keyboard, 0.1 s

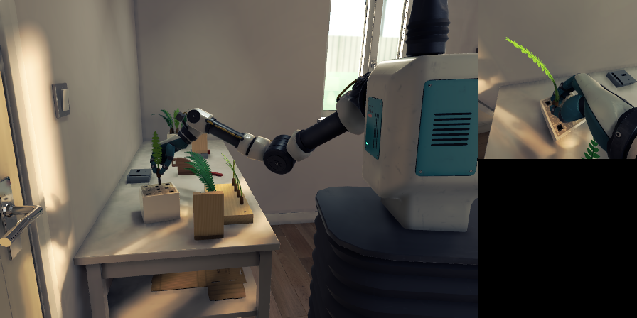R -270 328 1067, -20 86 -46, -92 0 40, 7, tips 16 35 124, 23 56 125, 6 57 125, -10 43 56, -22 41 51. Base. Camera 1269, 0 26 97, 100 -1 0

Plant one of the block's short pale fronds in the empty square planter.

> a1 f3 w3 q2 j1 x7
